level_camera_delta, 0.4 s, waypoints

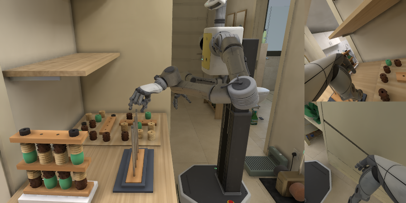R 249 558 1603, 38 93 0, -93 38 0, 104, tips 9 -10 133, 25 112 135, 7 113 135, -11 113 131. L -77 331 909, -42 90 -10, 69 39 61, 34, tips 13 -15 134, 16 -84 135, 7 -47 80, -11 -44 72. Base. Camera 1400, 0 31 95, 100 1 0

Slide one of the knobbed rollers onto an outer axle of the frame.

R500500500i500500500m500500500r500500500 L478553513540457509498t500498500i500502500m500500500r500500500 B500500500
